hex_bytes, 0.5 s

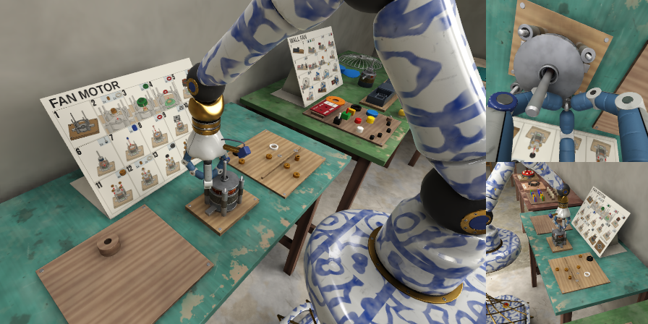R -55 454 499, 0 100 0, -77 0 -64, 12, tips 0 -15 132, 12 7 132, -12 7 132. Base. Camera 542, 5 62 79, 100 -8 0

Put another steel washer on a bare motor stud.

7FF8017C8800800800D928007E37FF8218138007DF8137FF800800800
